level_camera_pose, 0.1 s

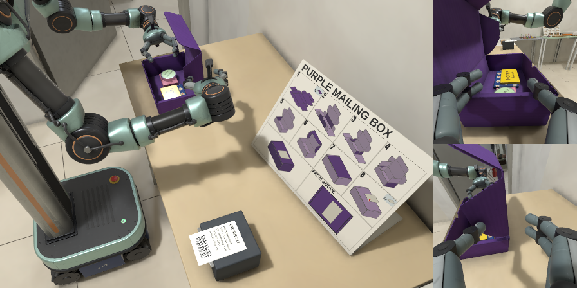R -43 666 837, -19 38 90, 98 0 21, 64, tips 0 -40 145, 12 41 147, -12 41 147. L -198 734 1051, 35 10 -93, -94 11 -34, 72, tips 0 45 145, 12 -44 147, -12 -44 146. Base. Camera 1623, -1 76 65, 100 1 0
R489666459481538590598500521064t500500500i500500500m500500500 L451684513535510407406511466072t500500500i500500500m500500500 B500500500

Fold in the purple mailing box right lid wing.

R488666465481538591598500521069t500496500 L450686512536510407407511465071t500501501m500502500
